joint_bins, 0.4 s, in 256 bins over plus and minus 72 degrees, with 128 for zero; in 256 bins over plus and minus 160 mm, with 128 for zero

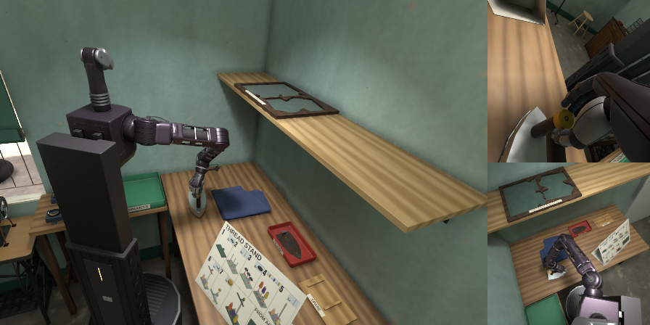R joints 72 54 -122 91 -74 70 38, 300 -287 138, 0 0 -100, -99 17 0, 31, tips 13 17 104, 20 61 105, 5 61 105, -8 34 55, -18 33 50. Torso joints 875. Base. Camera -804 -671 1048, 85 12 -51, 19 -98 8

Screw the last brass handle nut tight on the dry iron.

135 116 113 145 92 138 105 101 128 128 128 128 128 128 128 128 128 128 128 128 128 128 128 129 128 128 128
